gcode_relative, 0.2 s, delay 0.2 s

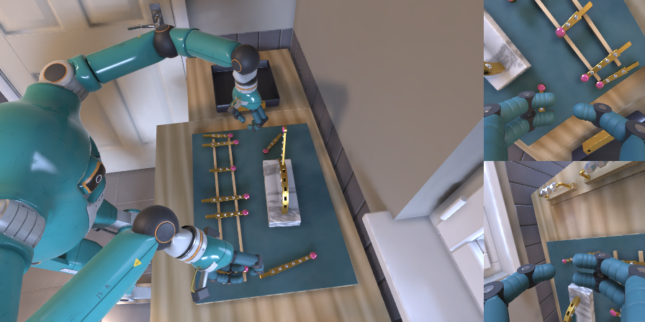R 558 -349 211, 62 -15 -77, -76 12 -64, 18, tips 0 -18 130, 12 17 130, -12 17 130. L 606 125 138, 1 -2 -100, -74 67 -2, 18, tips 0 18 130, 12 -17 130, -12 -17 130. Base. Camera 538 -531 853, 4 59 -81, 100 -10 -2

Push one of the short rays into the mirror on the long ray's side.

T1 G91 G1 X0.0 Y0.0 Z0.0 A0.0 B0.0 C0.0 S18.5
T2 G91 G1 X26.2 Y0.4 Z-22.4 A0.0 B0.0 C0.0 S17.7
